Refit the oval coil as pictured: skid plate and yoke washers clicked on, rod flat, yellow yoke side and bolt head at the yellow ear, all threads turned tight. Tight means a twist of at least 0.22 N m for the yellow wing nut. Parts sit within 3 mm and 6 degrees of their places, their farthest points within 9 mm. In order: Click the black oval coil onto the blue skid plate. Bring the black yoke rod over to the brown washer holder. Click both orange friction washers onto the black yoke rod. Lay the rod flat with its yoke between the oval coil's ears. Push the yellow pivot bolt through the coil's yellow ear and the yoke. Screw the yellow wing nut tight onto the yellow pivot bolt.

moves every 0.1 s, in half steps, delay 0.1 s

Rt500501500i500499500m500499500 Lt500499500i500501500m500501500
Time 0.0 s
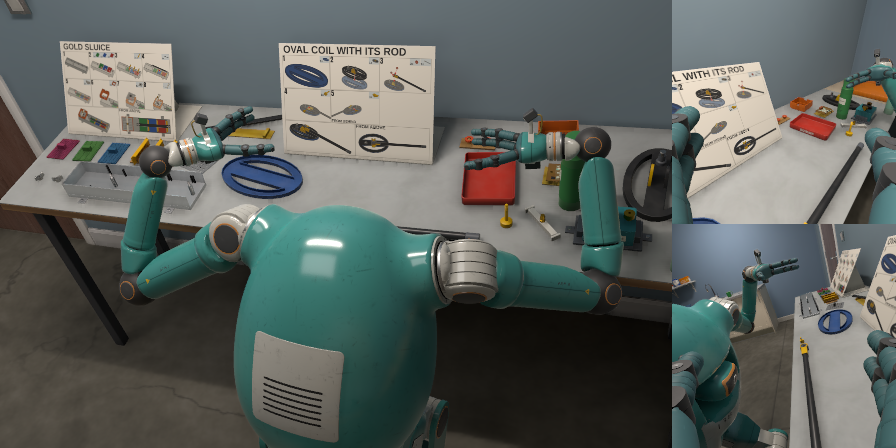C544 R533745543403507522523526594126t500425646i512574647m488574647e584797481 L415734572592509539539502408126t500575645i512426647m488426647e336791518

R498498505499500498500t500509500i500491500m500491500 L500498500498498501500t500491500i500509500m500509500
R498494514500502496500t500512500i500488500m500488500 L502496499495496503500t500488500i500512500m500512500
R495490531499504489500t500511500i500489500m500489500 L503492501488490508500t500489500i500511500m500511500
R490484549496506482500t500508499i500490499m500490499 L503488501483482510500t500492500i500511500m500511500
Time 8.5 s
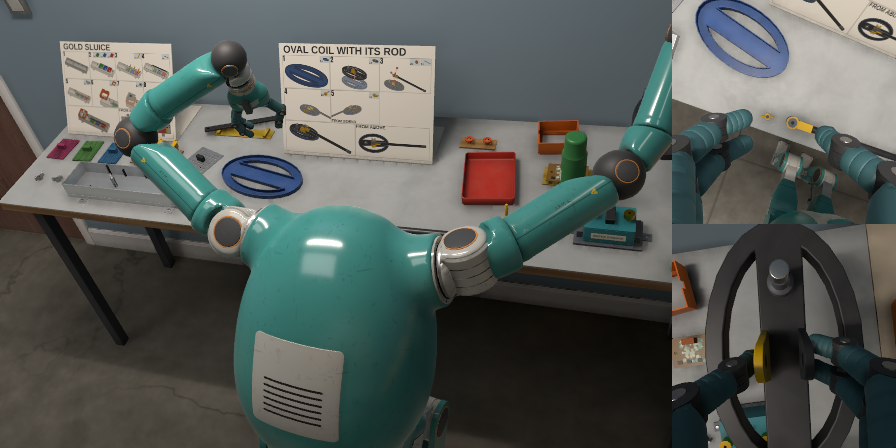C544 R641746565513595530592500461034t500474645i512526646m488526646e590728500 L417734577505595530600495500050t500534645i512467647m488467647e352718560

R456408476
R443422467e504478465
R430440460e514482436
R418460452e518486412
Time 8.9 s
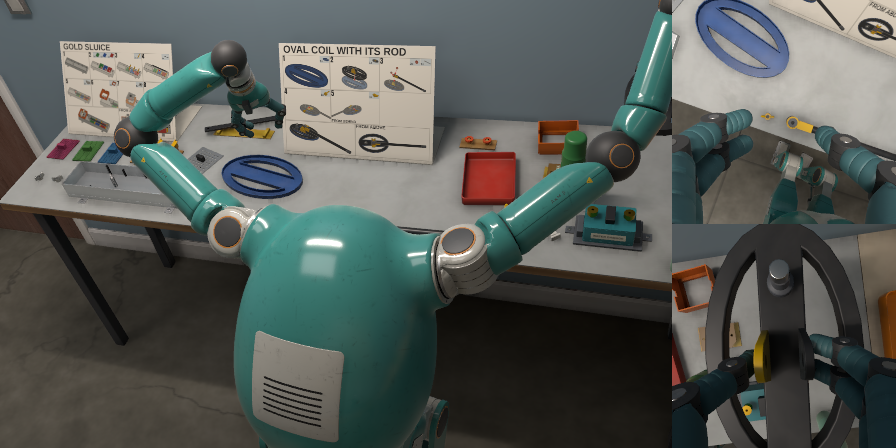C544 R631728559514594530592499460034t500474645i512526646m488526646e591721493 L417734577505595530600495500050t500534645i512467647m488467647e352718560

R410478449e517492413
R407492448e513498419
R407498448e507500421
R407500447e504498432
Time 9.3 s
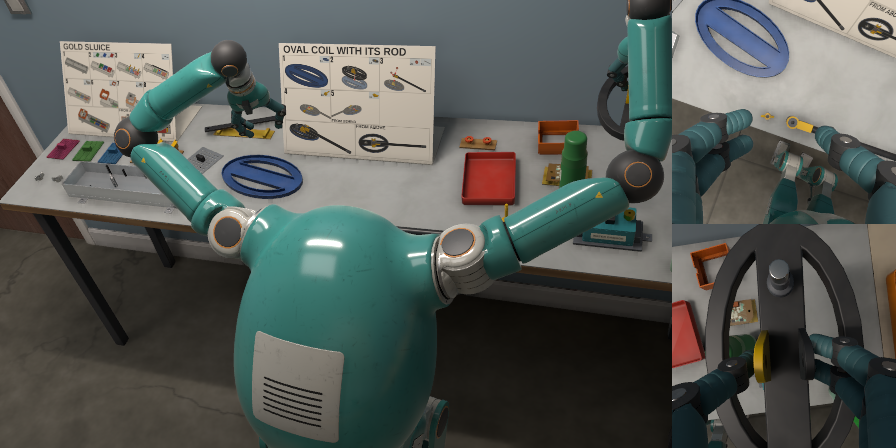C544 R612724548514594530592499460034t500474645i512526646m488526646e594720475 L417734577505595530600495500050t500534645i512467647m488467647e352718560

R407500448e500498443
R408498450e497496451
R412498453e495492456
R426500460e495492465
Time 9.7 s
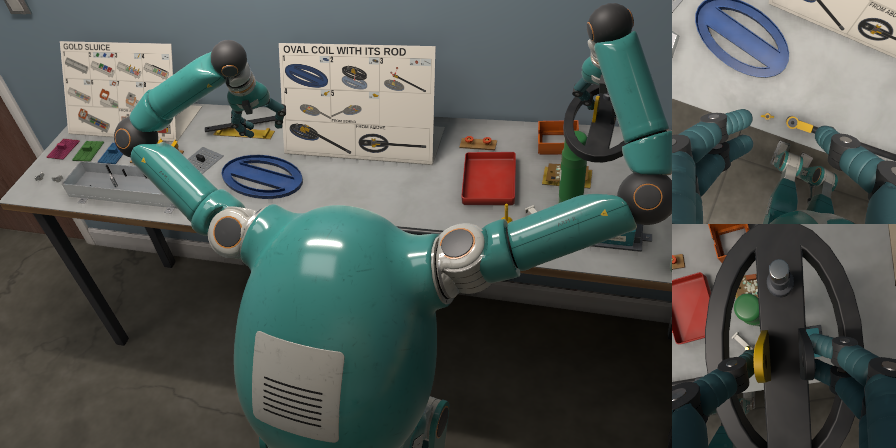C544 R592724536514594530592499460034t500474645i512526646m488526646e594719464 L417734577505595530600495500050t500534645i512467647m488467647e352718560

R441500468
R459500477
R474498488
R489498494
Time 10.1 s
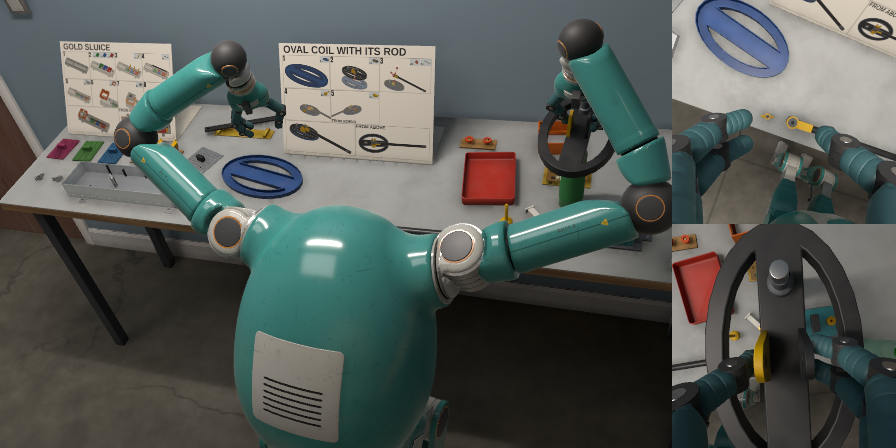C544 R581724529514594530592499460034t500474645i512526646m488526646e593719460 L417734577505595530600495500050t500534645i512467647m488467647e352718560

hold
hold
hold
B500500503
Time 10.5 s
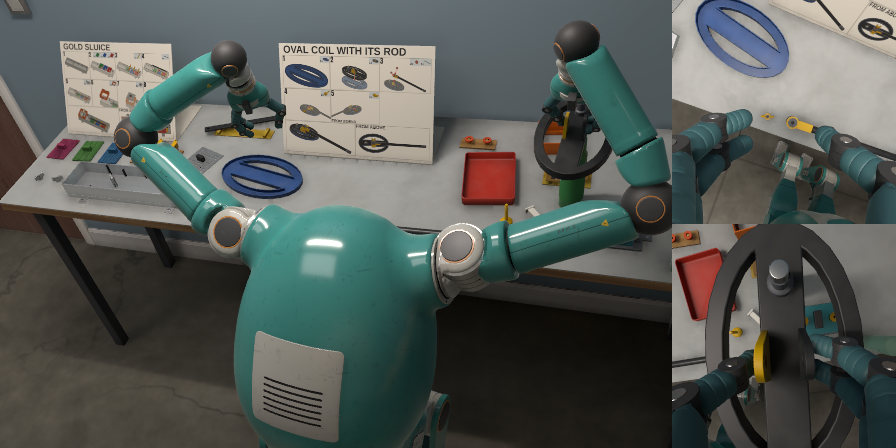C544 R580724529513595530592500460034t500474645i512526646m488526646e593719460 L417734577505595530600495500050t500534645i512467647m488467647e352718560

B500501512
B499501525
B499502539
B499503550
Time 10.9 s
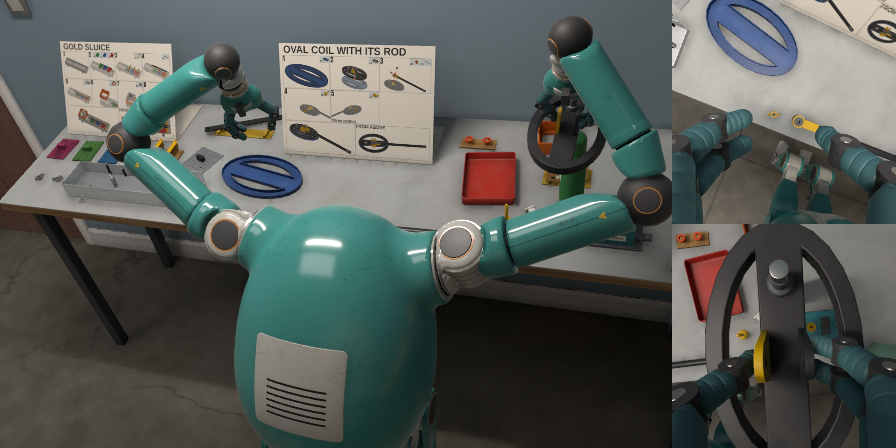C544 R575724538511595531594500467034t500474645i512526646m488526646e593719470 L410734574503595531600495507050t500534645i512467647m488467647e346718552

B499503559
B498504567
B498504573
B498504574
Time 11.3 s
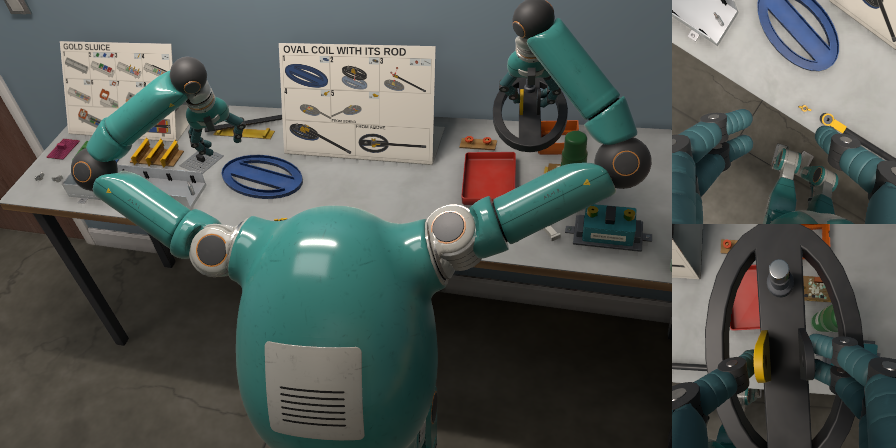C544 R558724560505595532599500486034t500474645i512526646m488526646e589719497 L388734563497595531596495526050t500534645i512467647m488467647e330718529

B498504574
B498504572
B498503568
B498503560
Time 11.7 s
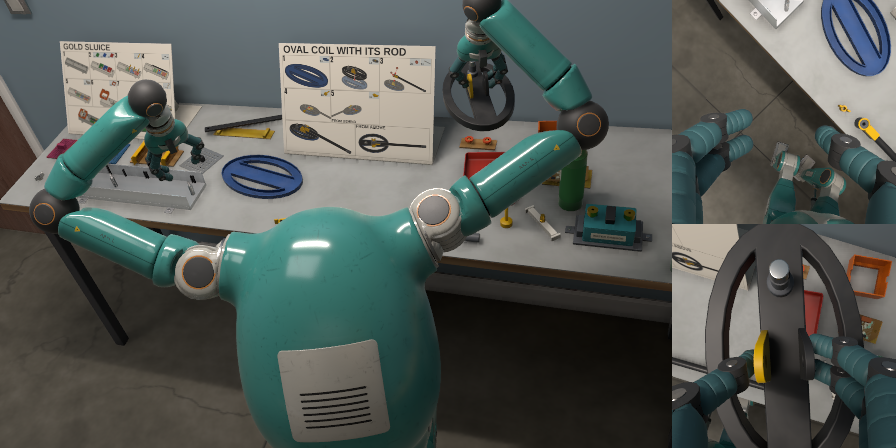C544 R534724580498595532600500508034t500474645i512526646m488526646e578719525 L368734546490595529588495546050t500534645i512467647m488467647e318718500

B499503550
B499502539
B499501527
B500501514
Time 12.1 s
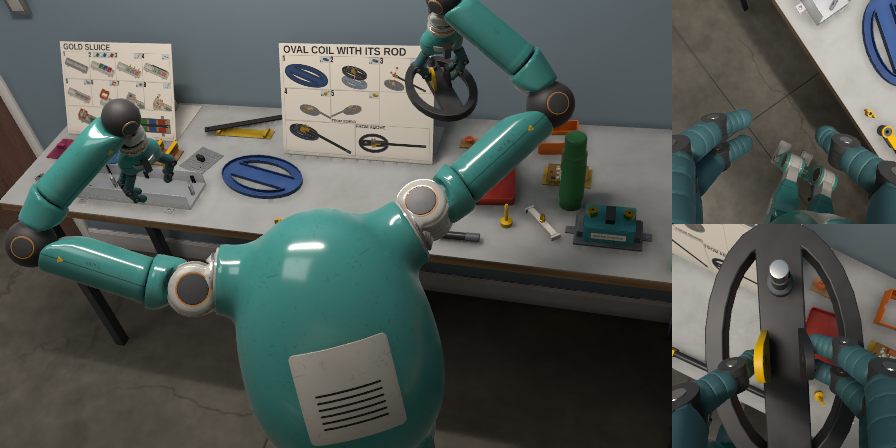C544 R518724589494595532598500521034t500474645i512526646m488526646e569719540 L358734534487595528582495557050t500534645i512467647m488467647e314718483

hold
hold
hold
hold
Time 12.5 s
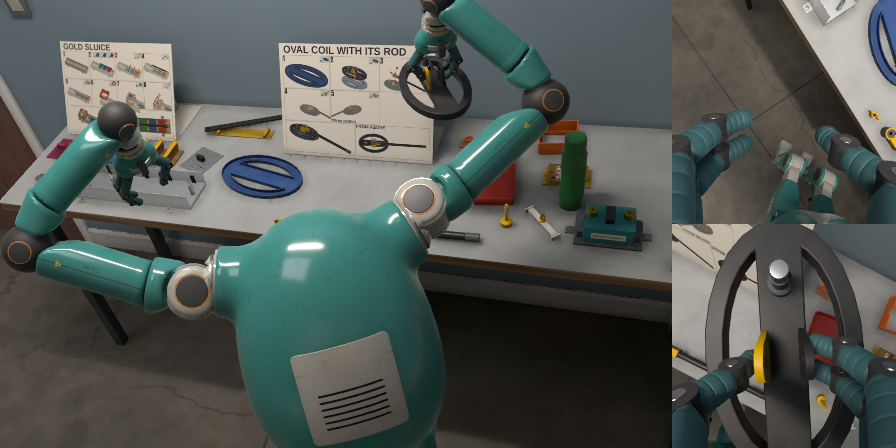C544 R518724590493595532598500521034t500474645i512526646m488526646e568719541 L357734534486595528582495558050t500534645i512467647m488467647e314718482

hold
hold
R492502502500498500500
R480506505500496500500
R463514511500494500500
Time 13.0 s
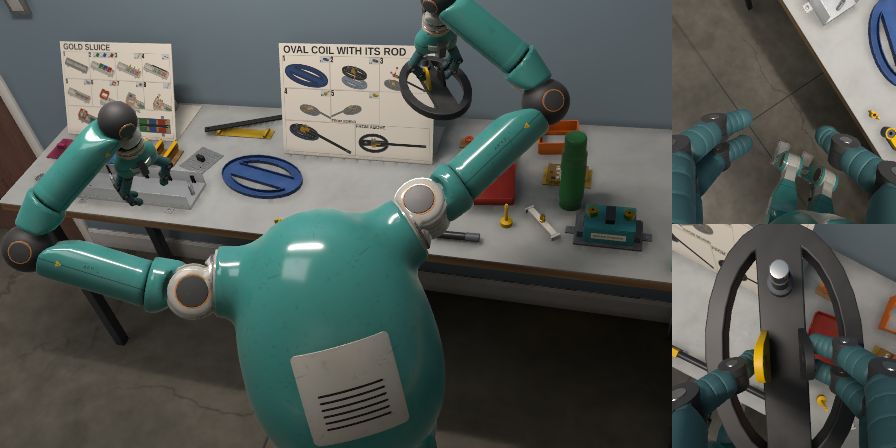C544 R516724590493595532598500522034t500474645i512526646m488526646e568718542 L357734534486595528582495558050t500534645i512467647m488467647e314718482

R446520517500490500500
R428528521500486500500
R414534525500484500500
R407538528500482500500
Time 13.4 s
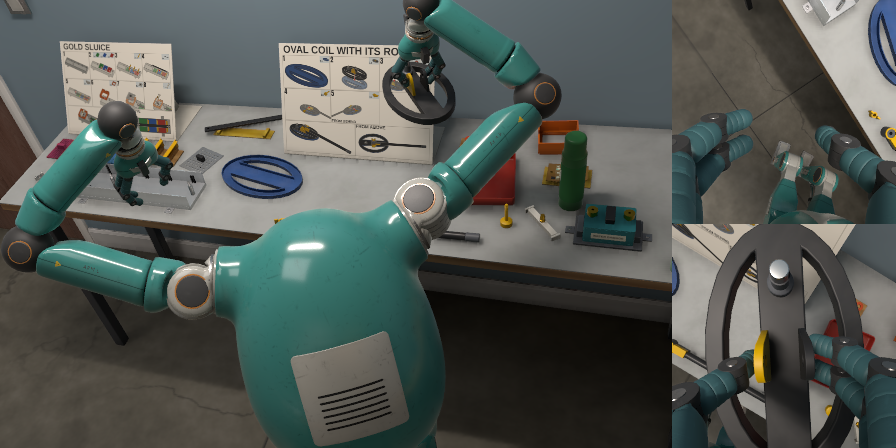C544 R503730593491595531595500530034t500474645i512526646m488526646e562718550 L357734534486595528582495558050t500534645i512467647m488467647e314718482

R405538529500482500500
R404538527500482500500e453496551
R404538527501482502500
R404538527501480502500
